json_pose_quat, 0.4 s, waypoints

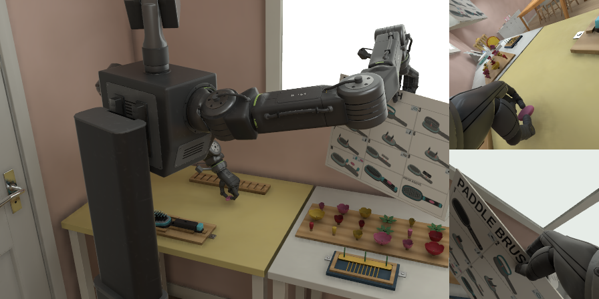R 559 -403 1327, 0 0 -100, 100 0 0, 0, tips 12 30 105, 16 42 105, 4 41 103, -11 38 102, -23 41 92. L 500 188 823, 1 0 -100, -11 99 0, 6, tips 15 -25 90, 15 -51 92, 6 -37 54, -8 -34 48, -18 -33 44. Base. Camera -708 -958 1758, 66 64 -40, 68 -73 -4
{"right": {"position": [0.559, -0.403, 1.327], "rotation": [0.002, 0.707, 0.707, 0.001], "gripper": 0.000, "thumb": [0.012, 0.030, 0.105], "index": [0.016, 0.042, 0.105], "middle": [0.004, 0.041, 0.103], "ring": [-0.011, 0.038, 0.102], "little": [-0.023, 0.041, 0.092]}, "left": {"position": [0.500, 0.188, 0.823], "rotation": [0.003, -0.054, 0.999, 0.002], "gripper": 0.006, "thumb": [0.015, -0.025, 0.090], "index": [0.015, -0.051, 0.092], "middle": [0.006, -0.037, 0.054], "ring": [-0.008, -0.034, 0.048], "little": [-0.018, -0.033, 0.044]}, "base": [0.000, 0.000, 0.000]}

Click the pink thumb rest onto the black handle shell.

{"right": {"position": [0.558, -0.402, 1.329], "rotation": [0.003, 0.707, 0.707, 0.000], "thumb": [0.012, 0.045, 0.098], "index": [0.016, 0.032, 0.102], "middle": [0.004, 0.040, 0.102], "ring": [-0.010, 0.035, 0.101]}, "left": {"position": [0.470, 0.188, 0.885], "rotation": [0.001, -0.156, 0.988, 0.000], "gripper": 0.000, "thumb": [0.015, -0.035, 0.086], "index": [0.017, -0.041, 0.086], "middle": [0.006, -0.038, 0.052], "ring": [-0.009, -0.035, 0.047], "little": [-0.018, -0.035, 0.043]}, "base": [0.000, 0.000, 0.001]}
